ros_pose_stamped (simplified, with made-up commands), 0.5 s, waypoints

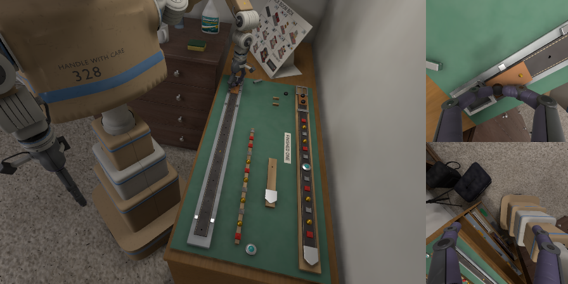R 307 -235 214, 0 1 -100, -100 1 0, 126, tips 0 -74 146, 0 74 147. L 120 555 37, 0 0 -100, 14 -99 0, 13, tips 0 16 130, 0 -13 130. Base. Camera 772 -194 757, -47 45 -76, 65 76 4
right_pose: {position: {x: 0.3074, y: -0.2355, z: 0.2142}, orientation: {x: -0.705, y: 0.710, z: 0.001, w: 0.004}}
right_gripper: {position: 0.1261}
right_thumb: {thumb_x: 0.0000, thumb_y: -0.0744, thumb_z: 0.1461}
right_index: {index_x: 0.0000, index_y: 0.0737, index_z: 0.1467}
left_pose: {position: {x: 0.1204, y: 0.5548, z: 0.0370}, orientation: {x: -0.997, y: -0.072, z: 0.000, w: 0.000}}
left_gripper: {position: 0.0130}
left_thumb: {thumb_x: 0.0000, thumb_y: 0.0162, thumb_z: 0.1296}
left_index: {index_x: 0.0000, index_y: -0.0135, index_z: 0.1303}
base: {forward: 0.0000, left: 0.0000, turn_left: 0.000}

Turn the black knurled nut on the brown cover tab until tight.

right_pose: {position: {x: 0.3075, y: -0.2356, z: 0.2142}, orientation: {x: -0.705, y: 0.710, z: 0.001, w: 0.004}}
left_pose: {position: {x: 0.1204, y: 0.5548, z: 0.0390}, orientation: {x: -0.940, y: -0.340, z: 0.002, w: -0.001}}
left_gripper: {position: 0.0235}
left_thumb: {thumb_x: 0.0000, thumb_y: 0.0218, thumb_z: 0.1298}
left_index: {index_x: 0.0000, index_y: -0.0187, index_z: 0.1306}
base: {forward: 0.0004, left: 0.0001, turn_left: 0.000}
